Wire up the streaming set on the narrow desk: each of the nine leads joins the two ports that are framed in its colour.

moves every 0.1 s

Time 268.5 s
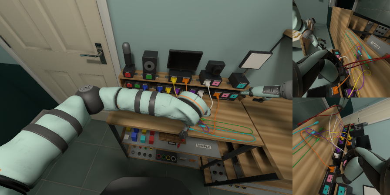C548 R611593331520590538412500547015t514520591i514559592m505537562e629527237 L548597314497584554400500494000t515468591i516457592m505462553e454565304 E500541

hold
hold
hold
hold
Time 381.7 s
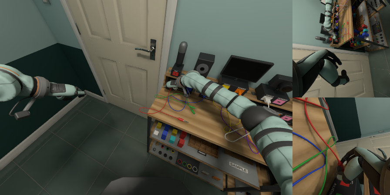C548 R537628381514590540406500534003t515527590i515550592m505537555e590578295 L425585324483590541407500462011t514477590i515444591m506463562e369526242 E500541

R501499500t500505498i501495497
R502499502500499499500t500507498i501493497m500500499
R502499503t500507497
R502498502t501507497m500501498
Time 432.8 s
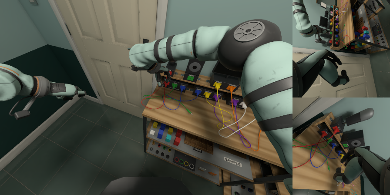C548 R522591350531590469571500571010t514523591i515556592m505536562e546524305 L426585324484590541407500462011t514477590i515444591m506463562e369526240 E500541

B502488441
B502487438
B502487441
B502489450
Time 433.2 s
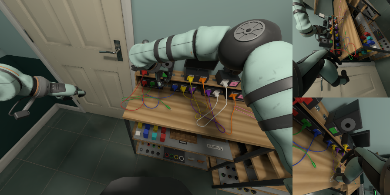C548 R521591350530590469571501571010t514523591i515556592m505536562e544524304 L425585324483590540407500462011t514477590i515444591m506463562e367526239 E500541

B501493465
B500497483
hold
hold
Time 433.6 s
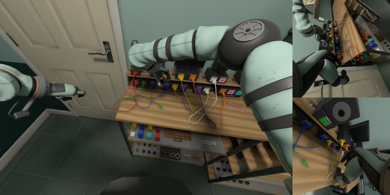C548 R521591350531590469571501571010t514523591i515556592m505536562e547524304 L425585324483590541407500462011t514477590i515444591m506463562e369526242 E500541

hold
hold
hold
hold
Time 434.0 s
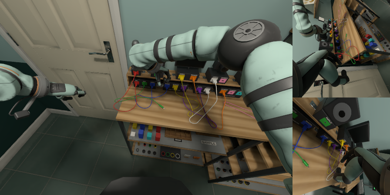C548 R521591350531590469571501571010t514523591i515556592m505536562e547524304 L425585324483590540407500462011t514477590i515444591m506463562e369526242 E500541

hold
hold
R501509499
R502522499
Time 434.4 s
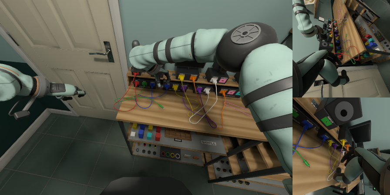C548 R521594350531590469571501571010t514523591i515556592m505536562e547525305 L425585324483590541407500462011t514477590i515444591m506463562e369526242 E500541

R502534500
R501541500
R501543499
R501541498
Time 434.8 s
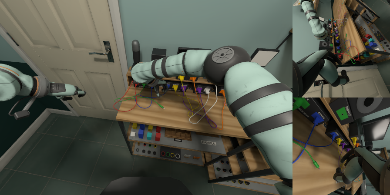C548 R521612350531590468571501571010t514523591i515556592m505536562e545537306 L425585324483590540407500462011t514477590i515444591m506463562e369526242 E500541

R501535498501500500500
R501528499
R501521499
R502514499
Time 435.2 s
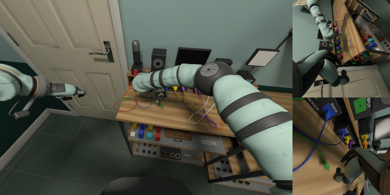C548 R521623351531590469571500571010t514523591i515556592m505536562e543547307 L425585324483590541407500462011t514477590i515444591m506463562e369526242 E500541

R501507499
hold
hold
hold
hold
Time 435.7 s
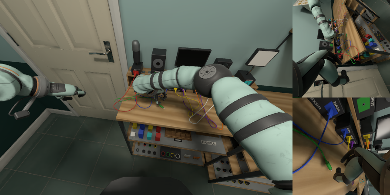C548 R521626351531590469571500571010t514523591i515556592m505536562e543548307 L425585324483590541407500462011t514477590i515444591m506463562e369526242 E500541

R501508500
R500517500
R500520500500499499500
R500519500
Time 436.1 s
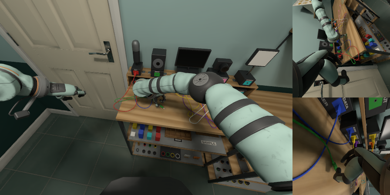C548 R521633351532590469570500571010t514523591i515556592m505536562e541554306 L425585324483590541407500462011t514477590i515444591m506463562e369526242 E500541

R500515499
R501509498
R502503499
hold
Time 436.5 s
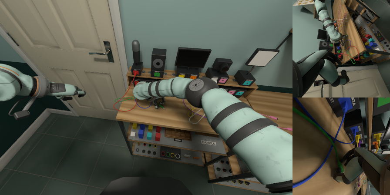C548 R521637351532590469570499571010t514523591i515556592m505536562e539558306 L425585324483590541407500462011t514477590i515444591m506463562e369526242 E500541

hold
Rt500503500i500497500
Rt500505500i500495500
hold
Ri501495500
Ri501495500
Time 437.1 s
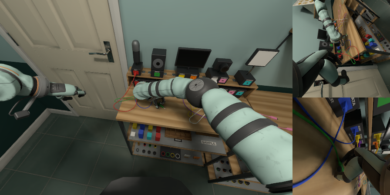C548 R521637351532590469570499571004t514528591i515552592m505536562e539558306 L425585324483590541407500462011t514477590i515444591m506463562e369526242 E500541

hold
Rt500501500i500495500
Rt501499499i500499499
Rt501502498i500497498m501500498
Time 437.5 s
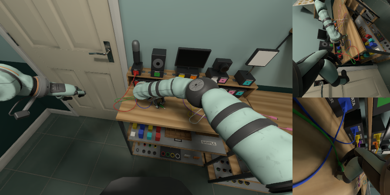C548 R521637351532590469570499571002t514528591i515548592m505536562e539558306 L425585324483590541407500462011t514477590i515444591m506463562e369526242 E500541

Rt501505497i501496497m501500497
Rt501504498
Rt500503499i500497499m500500497
Rt500501500i500498500m500500497
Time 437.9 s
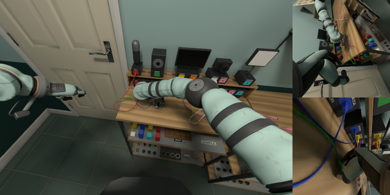C548 R521637351532590469570500571001t515528589i515548591m506536559e539558305 L425585324483590541407500462011t514477590i515444591m506463562e369526242 E500541

hold
Rm500500498
R501498499t500503499i500497499m500501499
R501490499
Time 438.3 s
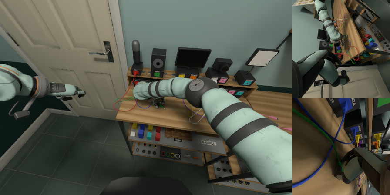C548 R521637351532590469570500571002t515528590i515548591m506537556e539558306 L425585324483590541407500462011t514477590i515444591m506463562e369526242 E500541

R500480499
R499472501500498501500
R498470503500495500500
R498475503500487500500
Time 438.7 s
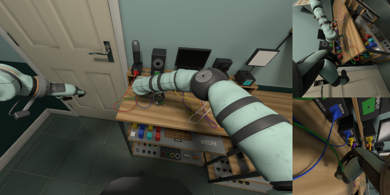C548 R520627352533590471567500574002t514528590i515548591m506537556e542550307 L425585324483590541407500462011t514477590i515444591m506463562e369526242 E500541

R498483502500480500500
R499487502500476500500
R499488502500475500500
R499488502500475500500
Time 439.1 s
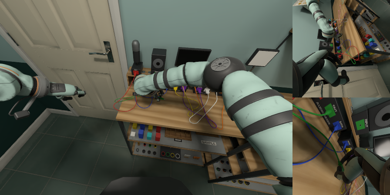C548 R519621354541590483538500592002t515528590i515548591m506537556e549543308 L425585324483590541407500462011t514477590i515444591m506463562e369526242 E500541

R498488502500475500500m500500499
R498487502500475500500
R498488502499475500500
R498488503499476501500
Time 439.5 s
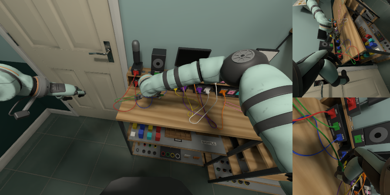C548 R518616356545589500501500600002t515528590i515548591m506537555e559539308 L425585324483590541407500462011t514477590i515444591m506463562e369526242 E500541

R499489503500476501500m500500501
R499489503500475500500
R499489504500475500500
R498489505500475501500
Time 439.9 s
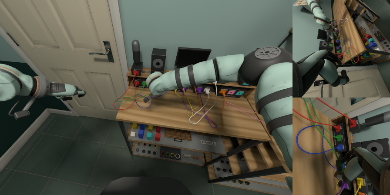C548 R517611359542590516464500593002t515528590i515548591m506537556e570537307 L425585324483590541407500462011t514477590i515444591m506463562e369526242 E500541

R498489505500475501500
R498490505500475500500t500504499i501496498m500500499
R498491506500475500500i501495498m500500498e516497495
R498493507500475500500t500505498e512497496
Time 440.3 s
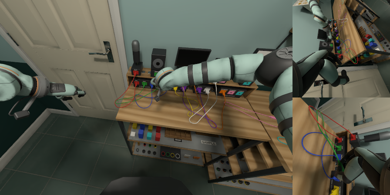C548 R515608361534590528435500576001t514528590i515548591m506537556e578536304 L425585324483590541407500462011t514477590i515444591m506463562e369526242 E500541

R497494507500475500500i501494497m500500498e510497496
R497495508499475500500t501506498
R497497508499475501500m500501499
R498498508500476501500t501507498i501493497
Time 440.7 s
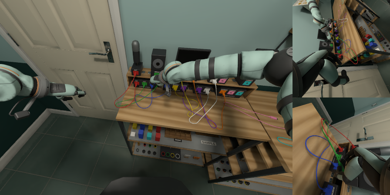C548 R513607366520590539410501543001t514529590i515547591m506537553e581535303 L425585324483590541407500462011t514477590i515444591m506463562e369526242 E500541

R498498510501478500500
R498498512501482500500
R498498513500486500500
R501499516500492500500
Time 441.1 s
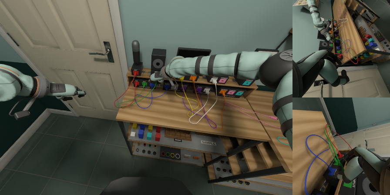C548 R511606371509590543402501519001t515529591i515547592m506538553e580539304 L425585324483590541407500462011t514477590i515444591m506463562e369526242 E500541

R503499519
R503499515
R502499509
R501498504t500505498i501494496
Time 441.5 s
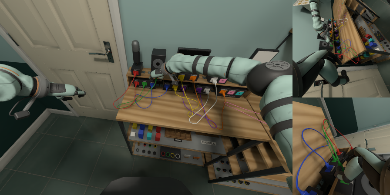C548 R512607379507590543401501514001t515529591i515547592m506538553e578546305 L425585324483590541407500462011t514477590i515444591m506463562e369526242 E500541

Rt500503499i501496497
Rt500502499m500499501
Ri501496498m500499502
hold
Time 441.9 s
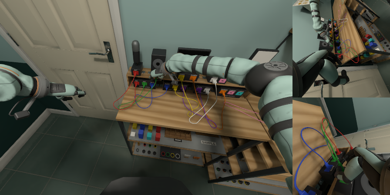C548 R512606379507590543401501515002t514528591i516547592m506537554e578546306 L425585324483590541407500462011t514477590i515444591m506463562e369526242 E500541

hold
R501498498500499501500
hold
R502499500500501500500t501506498i501494497
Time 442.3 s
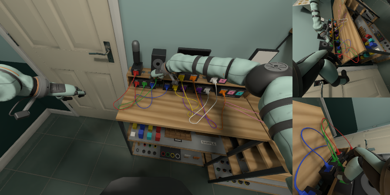C548 R512606379506590543401500514002t514528591i516547592m506537555e578546305 L425585324483590541407500462011t514477590i515444591m506463562e369526242 E500541

R502498503500503500500t501507497i501493496m500500499
R502498504500503501500t501508497
R502498504500502501500m500501498
R502498503
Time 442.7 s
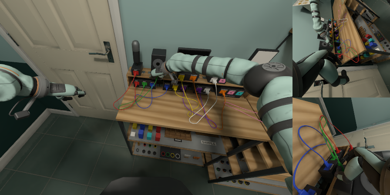C548 R512606381507590543402500517001t514529591i515547592m506537554e577547306 L425585324483590541407500462011t514477590i515444591m506463562e369526242 E500541

R502498503
R502498503
R501498503
hold
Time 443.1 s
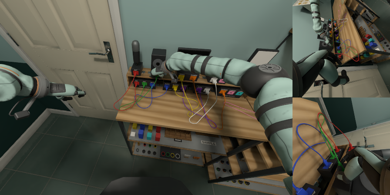C548 R512606383507590543402500517001t514529591i515547592m506538553e576548306 L425585324483590541407500462011t514477590i515444591m506463562e369526242 E500541

hold
hold
hold
hold
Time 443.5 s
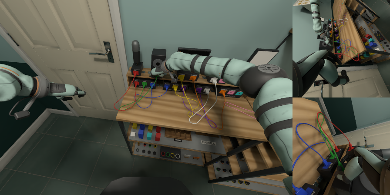C548 R512606383507590543402500517001t514529591i515547592m506538553e576548306 L425585324483590541407500462011t514477590i515444591m506463562e369526242 E500541

R501499500t501508497i502491495
Rt501509496i502490494
R502498501t501512494i502488492
R502498502t501510496i501490494
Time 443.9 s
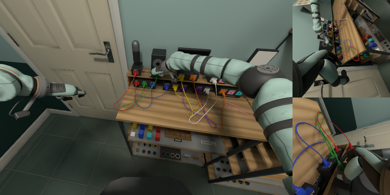C548 R513606384507590543402500517001t515529590i517546592m506538553e575549306 L425585324483590541407500462011t514477590i515444591m506463562e369526242 E500541

R501499503t500510495i500490493
R501499504t501512494i501488492
R502499504t502514493i503486490
R502499503500499500500t501516492i502485489
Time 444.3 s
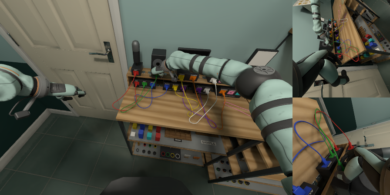C548 R513606386507590543401500517001t515529590i516546591m506538553e574550307 L425585325483590541407500462011t514477590i515444591m506463562e369526243 E500541

R503499504500498500500t502518490i503483487
R503499505500498500500t502519489i504482486
R503499505500498500500
R503498505500498500500
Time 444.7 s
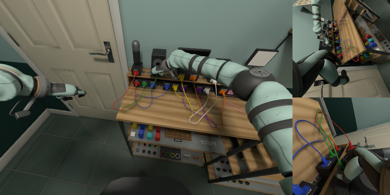C548 R513607387506590543401500514000t516529590i516546591m506538553e573552307 L425585325483590541407500462011t514477590i515444591m506463562e369526243 E500541

R503498505
R503498506501499501500
hold
R503498505500500500500
